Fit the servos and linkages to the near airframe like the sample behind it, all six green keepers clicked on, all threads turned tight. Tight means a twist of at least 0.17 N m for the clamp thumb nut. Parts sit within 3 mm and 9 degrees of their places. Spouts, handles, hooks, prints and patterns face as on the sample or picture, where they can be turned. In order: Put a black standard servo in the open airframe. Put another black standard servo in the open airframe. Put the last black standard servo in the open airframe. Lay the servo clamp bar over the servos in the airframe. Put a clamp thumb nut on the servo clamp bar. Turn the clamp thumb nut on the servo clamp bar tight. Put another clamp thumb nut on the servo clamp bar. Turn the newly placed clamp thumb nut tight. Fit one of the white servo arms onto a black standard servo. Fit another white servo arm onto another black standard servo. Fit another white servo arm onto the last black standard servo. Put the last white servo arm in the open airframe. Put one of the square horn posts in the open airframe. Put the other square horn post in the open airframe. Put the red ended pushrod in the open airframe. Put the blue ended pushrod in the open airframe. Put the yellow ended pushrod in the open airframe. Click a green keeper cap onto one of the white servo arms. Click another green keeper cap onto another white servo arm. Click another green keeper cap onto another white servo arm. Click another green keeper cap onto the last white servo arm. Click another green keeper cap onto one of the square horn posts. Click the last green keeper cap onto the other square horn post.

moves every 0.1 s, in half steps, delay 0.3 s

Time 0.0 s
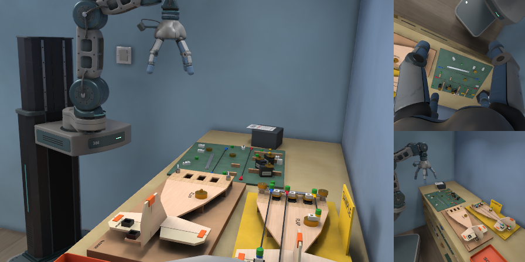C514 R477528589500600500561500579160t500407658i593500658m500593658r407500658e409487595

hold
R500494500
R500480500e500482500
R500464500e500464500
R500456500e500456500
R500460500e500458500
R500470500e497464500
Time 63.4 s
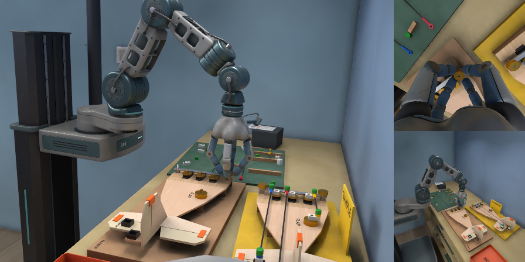C514 R526593519500600500487500401027t500477657i523500658m500523657r477500658e474485543

R500500500501394502500
R500500500500394500500
R500500500500396500500
R500500500500396500500
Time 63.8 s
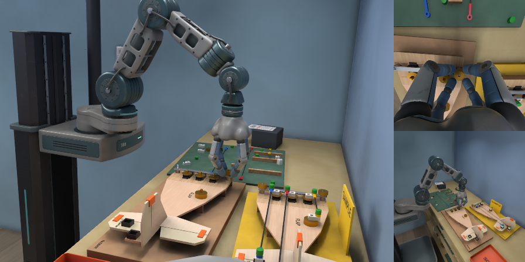C514 R526593519500600500561500421028t500476657i523500658m500524657r477500658e472485541

R500500500500396500500
R500500500500394500500
R500500500500394500500
R500500500500396500500
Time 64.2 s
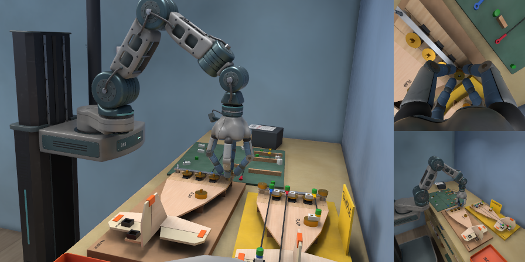C514 R526593519500600500599500488028t500476657i523500658m500524657r477500658e471486539

R500500500500396500500
R500500500500394500500
R500500500500394500500
R500500500500396500500
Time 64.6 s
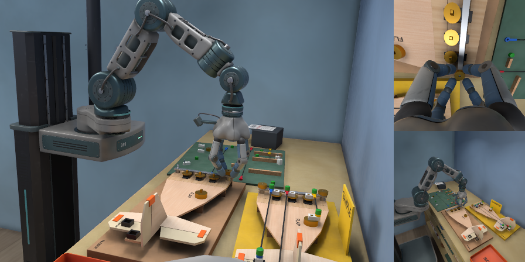C514 R527593519500600500579500562028t500476657i523500658m500524657r477500658e470487538

R500500500500396500500
R500500500500394500500
R500498500499394498500
R500498500499402498500t500504500i495500500m500495500r506500499e490508493
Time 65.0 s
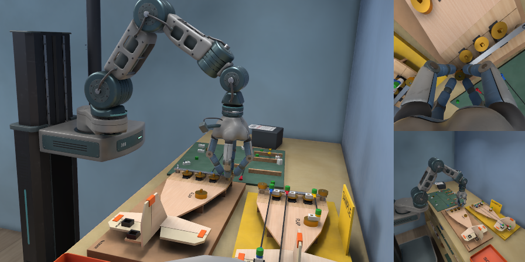C514 R527593519500600500511500599028t500476657i523500658m500524657r477500658e470488537

R500500500500432500500
Rt500504500i495500500m500495500r506500500
R500500500500532500500t500504500i495500500m500499500r500500499
R499500498500584500500t500504501i499500500r499500500
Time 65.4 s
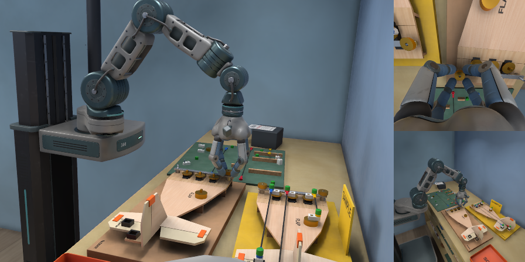C514 R527593519500600500439500579027t500477657i523500658m500523657r478500658e468489536

R500502500500608500500t500501500i498500499m500498499r502500499
R500500500500612500500t500502498i494500497m500492497r509500497
R500500500500612500500t500505497i489500495m500488495r513500495
R500500500500612500500t500507496i486500493m500486493r515500493
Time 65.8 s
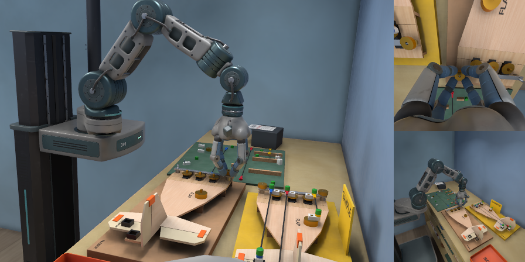C514 R526593519500600500453500588020t500482658i519500658m500521658r479500658e468489536

R500500500500612500500m500487494
R500500500500612500500r513500494
R500500500500612500500
R502500499500612500500
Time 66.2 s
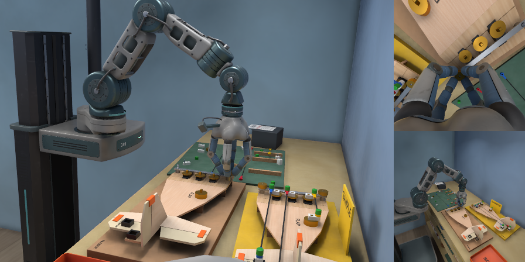C514 R526593519500600500534500594018t500482657i518500658m500519658r482500658e469488537

R502500499500612500500
R502500499500612500500
R502500499500612500500
R502500499500612500500e502500503
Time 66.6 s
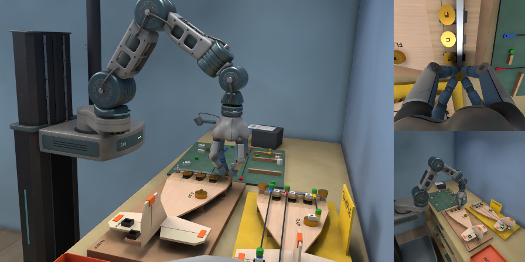C514 R526593519500600500593500538017t500482657i518500658m500519657r482500657e471486538

R502500499500612500500
R502500499500610500500
R502500499500610500500
R500500497500612500500
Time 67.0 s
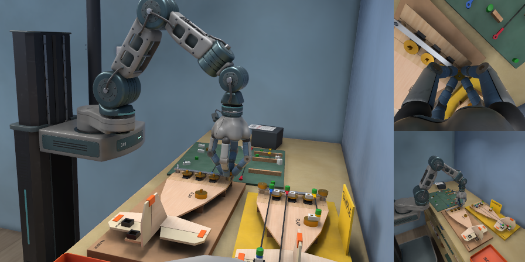C514 R526593519500600500590500456017t500482657i518500658m500519657r482500657e472486540

R500500497500612500500
R500500497500612500500
R500500497500612500500
R500500497500612500500
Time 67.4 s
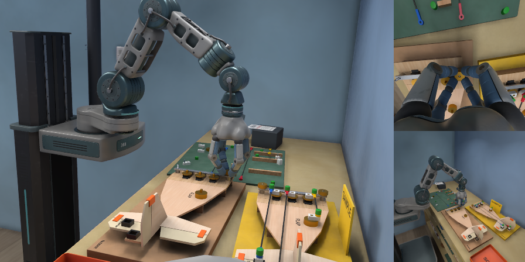C514 R526593519500600500529500404017t500482657i518500657m500519657r482500658e473485542

R500500497500612500500
R500500497498612501500e503498508
R499500498498612501500
R499500498499612498500
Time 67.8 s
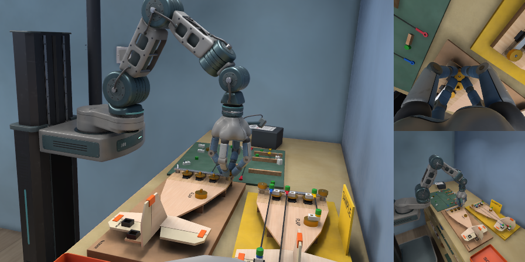C514 R526593519500600501448500415017t500482657i518500657m500519657r482500658e475484544

R499500498500612500500
R499498498500604500500
R499500498500566500500
hold
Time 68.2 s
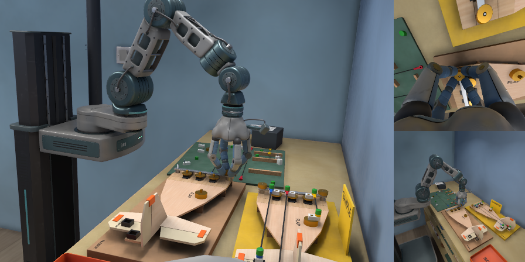C514 R527593519500600500402500481017t500482657i518500657m500519657r482500658e476484546

hold
hold
R500498500498496501500t500503498i494500497m500494497r507500497
R500498500498484501500t500499500i499500500m500501500r499500500
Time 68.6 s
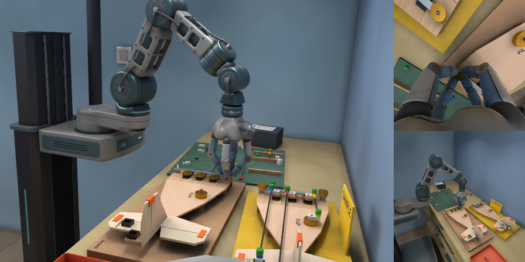C514 R527593519501600500405500531017t500482657i518500657m500519657r481500658e477484548

R499500498500448500500t500498500i502500500m500502500r498500500
R499500498500412500500t500496500i504500500m500504500r496500500
R500500500500394500500
R501500502500390500500m500502500
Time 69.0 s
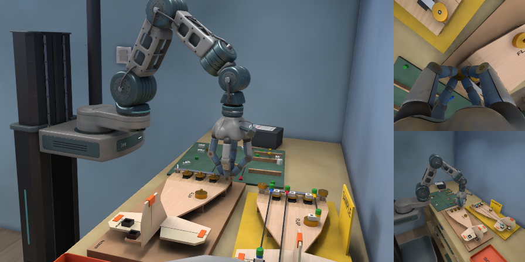C514 R527593519500600500404500527019t500482657i519500658m500520658r481500658e477484548

R500500500500390500500i502500500r499500500
R500500500500390500500e489502483
R500500500500390500500t500499501
R499500498500392500500
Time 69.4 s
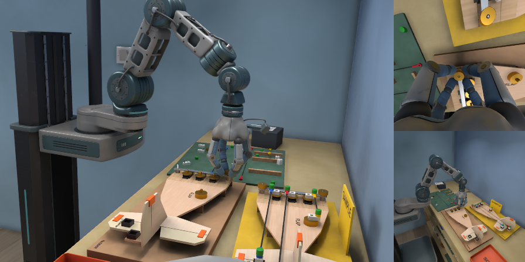C514 R527593519500600500410500456026t500478657i522500658m500523658r477500658e476484546

R500500500500392500500
R501500502501390502500
R500498500501390502500
R500500500500390500500
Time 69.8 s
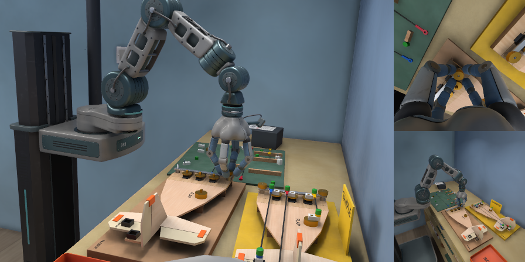C514 R526593519500600499471499404027t500477657i523500658m500523658r477500658e474485543

R498500501500392500500
R500500500500392500500
R500500500500390500500
R500500500501390502500
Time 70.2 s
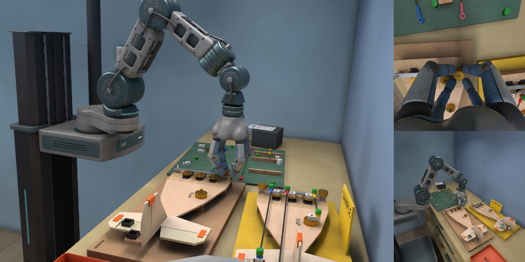C514 R527593519500600500551500414027t500477658i523500658m500523658r477500658e473485541

R500500500501392502500
R500500500500392500500
R500500500500390500500
R500500500500390500500
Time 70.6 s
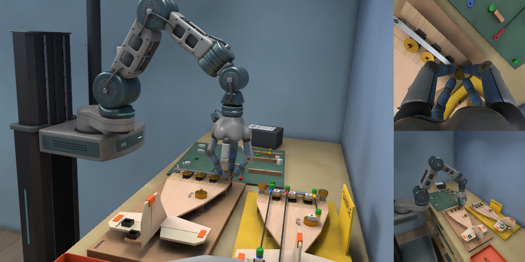C514 R526593519500600500598500478027t500477658i523500658m500523658r477500658e472486540

R500500500500390500500e490508490
R500498500500392500500
R497500500500392500500
R500500500500390500500
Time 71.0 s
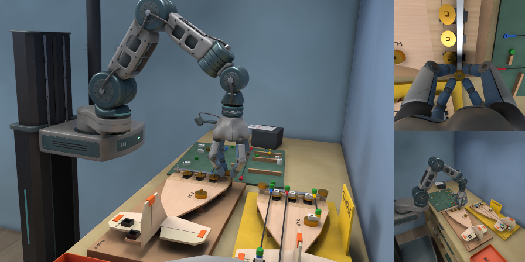C514 R526593519500600500583500556027t500477658i523500658m500523658r477500658e471487538

R502500499500390500500
R500500500500390500500
R500500500500392500500
R500500500500398500500t500505500i495500500m500495500r506500500
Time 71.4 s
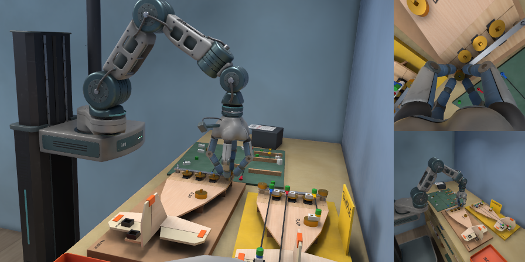C514 R526593519500600500515500599027t500477658i523500658m500523658r477500658e469488537

R500500500500428500500
Rt500505500i495500500m500495500r506500499
R500500500500532500500t500506500i495500500m500500499r501500499
R500500500500584500500t500502499i497500498m500497498r504500498
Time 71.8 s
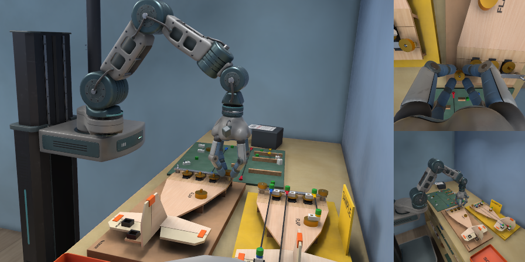C514 R526593519500600500440500580026t500478658i523500658m500523658r477500658e468489536

R500500500500608500500t500504497i493500496m500492496r509500496
R498500501500612500500t500506496i489500494m500486494r514500494
R500500500500612500500t500507496i487500494m500486494r514500494
R500498500500612500500e500498500
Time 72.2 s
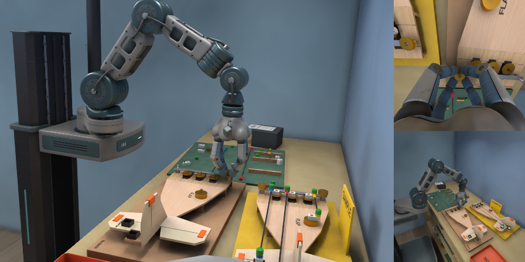C514 R527593519500600500453500588019t500482658i519500658m500521658r480500658e469489536

R500498500500612500500
R500498500500612500500
R500498500500612500500
R500498500500612500500
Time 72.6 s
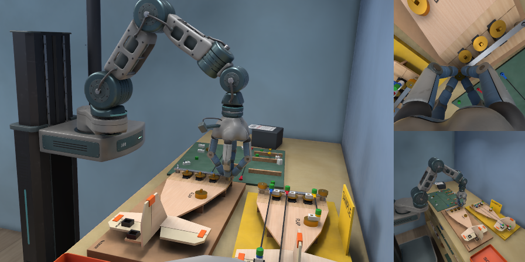C514 R526594519500600500534500594017t500483657i519500657m500519657r482500658e469488537

R502498499500612500500
R502498499500612500500
R502498499500612500500
R502498499500612500500
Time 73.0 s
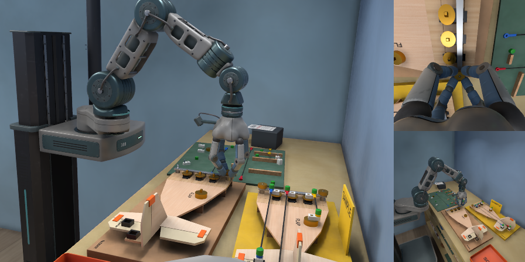C514 R526594519500600500593500537017t500483657i518500657m500519657r482500658e470487538

R502498499500612500500
R502498499500612500500
R502498499500612500500
R502498499500610500500e502498506
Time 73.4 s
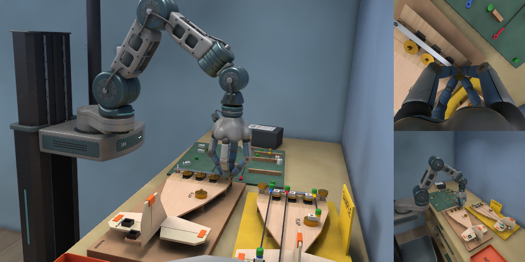C514 R526594519500600500590500456017t500482657i519500657m500519657r482500658e472486540

R500498497500610500500
R500498497500612500500
R500498497498612501500
R500498497498612501500
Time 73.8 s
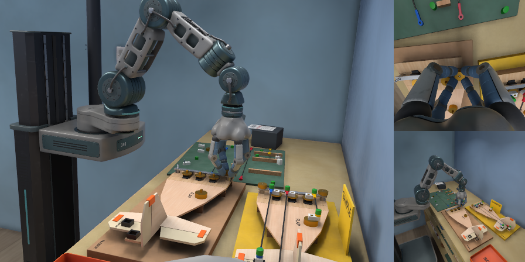C514 R526594519500600500528500404017t500482657i518500657m500519657r482500658e473485541

R500498497499612498500
R500498497499612498500
R500498497500612500500e502498506
R499498498500612500500
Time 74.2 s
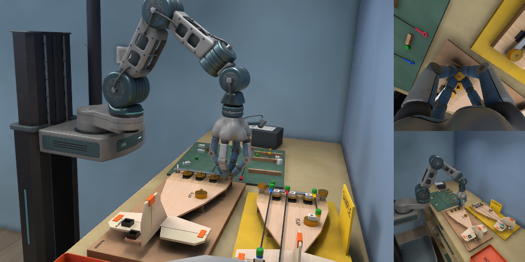C514 R526594519499600500448500415017t500482657i518500657m500519657r482500658e475485544

R499498498500612500500
R499498498498604501500
R499498498498566501500
R499498498500524500500
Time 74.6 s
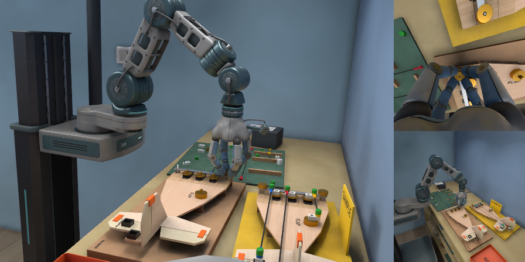C514 R527594519500600500402500482017t500482657i518500657m500519657r482500658e476484546

hold
hold
R499498498500496500500t500505498i490500495m500491496r510500495
R499498498500484500500t500502500i497500499m500497499r503500499
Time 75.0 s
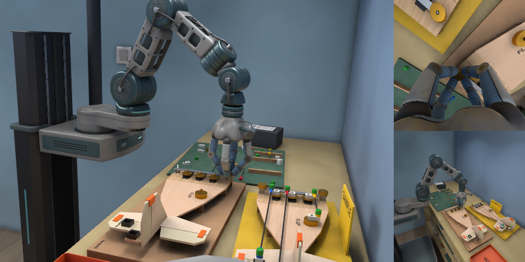C514 R527594519500600500405500532017t500482657i518500657m500519657r482500658e477484548

R499498498500448500500t500499500i501500500m500501500r499500500
R500498500500410500500t500497500i503500500m500503500r497500500
R499500498500392500500t500496499i504500499m500504499r496500499
R500500500500388500500r498500499
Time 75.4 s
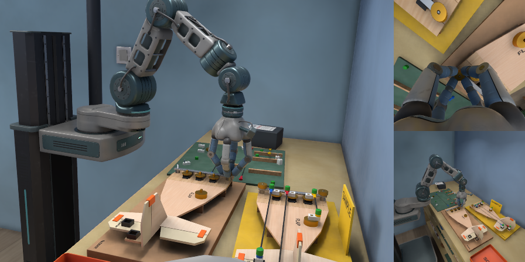C514 R527594519500600500404500528018t500482657i518500657m500519658r481500658e477484547

R500500500500390500500i502500500m500501500
R498500501500390500500i501500500r498500500
R498500501500390500500t500499501e488502484
R500500500502390499500i501500500r499500500
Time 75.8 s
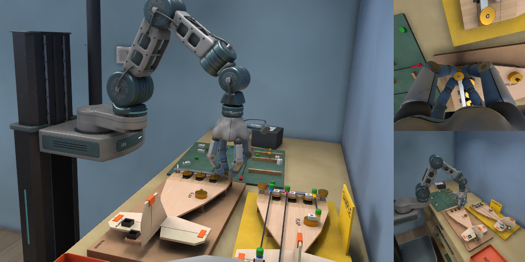C514 R526593519500600500410500456025t500478657i522500657m500523657r477500658e476484545

R500500500502390499500
R501500502500390500500
R501500502500390500500
R499500498500392500500
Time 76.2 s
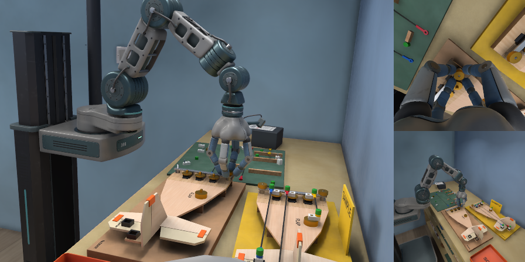C514 R526593519500600500471500404027t500477657i523500657m500523657r476500658e474485543

R499500498500392500500
R500500500500390500500
R500500500500390500500
R500500500500390500500
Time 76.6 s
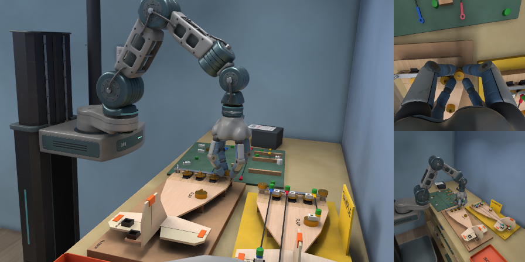C514 R526593519500600500550500414027t500477658i524500657m500523658r476500658e473485541

R500500500500390500500
R500500500500392500500
R500500500500392500500
R500500500500390500500
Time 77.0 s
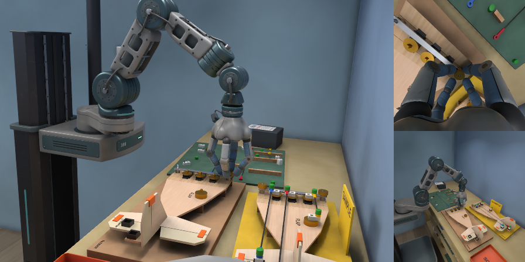C514 R526594519500600500598500478027t500477658i524500657m500523658r476500658e471486539

R500498500500390500500
R501498502500390500500
R500500500500390500500e491508492
R500500500500390500500
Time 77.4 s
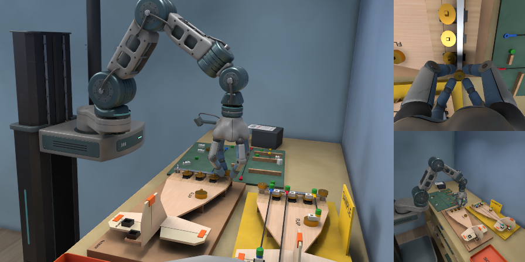C514 R526594519500600500583500556027t500477658i524500657m500523658r476500658e470487538

R499500498500392500500
R501500502499392498500
R500500500500390500500
R499500498500396500500t500505500i496500500m500495500r506500500
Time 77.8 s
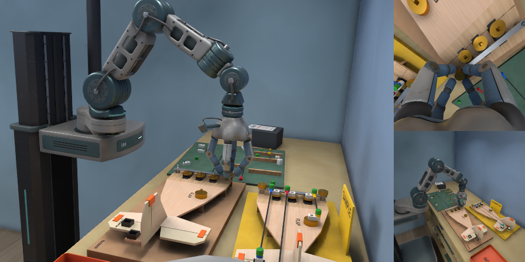C514 R526593519500600500515500599027t500477658i524500657m500523658r476500658e469488536

R500500500500428500500
Rt500505500i496500501m500495500r506500500
R500500500500534500500t500505500i496500501m500500499r506500500
R499500498500584500500t500501500i495500500m500500499r501500499
